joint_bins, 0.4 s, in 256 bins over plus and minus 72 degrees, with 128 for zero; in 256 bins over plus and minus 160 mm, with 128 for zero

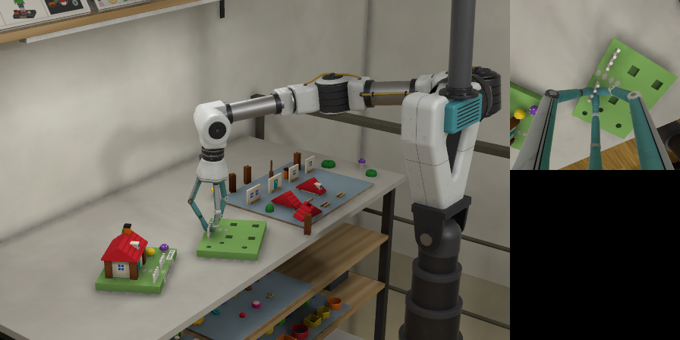R joints 85 -12 -93 48 -96 82 29, 558 239 46, 4 2 -100, -85 -53 -4, 2, tips 0 -9 199, 6 4 199, -4 4 199. Torso joints 341. Base. Camera -842 1636 1001, 62 -69 -37, -75 -66 0

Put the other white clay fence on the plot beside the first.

127 128 128 128 128 127 128 0 128 128 128 128 128 128 128 128 128 128 128 128 128
